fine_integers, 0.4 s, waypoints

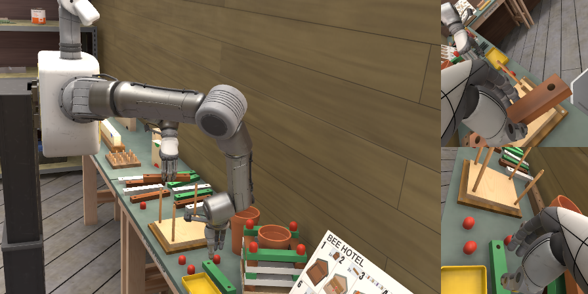R 446 -293 114, 0 0 -100, 42 91 0, 35, tips 14 25 134, 25 76 135, 6 76 135, -11 77 131. L 398 128 199, 0 0 -100, 15 99 0, 27, tips 15 -29 134, 25 -72 135, 6 -72 135, -11 -72 132. Camera -37 -1546 926, 34 88 -33, 94 -34 7
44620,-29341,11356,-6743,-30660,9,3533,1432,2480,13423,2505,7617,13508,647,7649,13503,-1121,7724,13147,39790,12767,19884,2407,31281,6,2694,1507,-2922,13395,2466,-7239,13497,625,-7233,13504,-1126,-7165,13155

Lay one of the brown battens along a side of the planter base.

44588,-29354,11376,-6747,-30665,-7,3509,1421,2437,13342,2503,7622,13506,644,7621,13498,-1118,7686,13141,39272,9893,21429,7302,30545,-1,1225,1667,-4954,12792,2362,-6185,13200,614,-6685,13353,-1126,-6664,12955
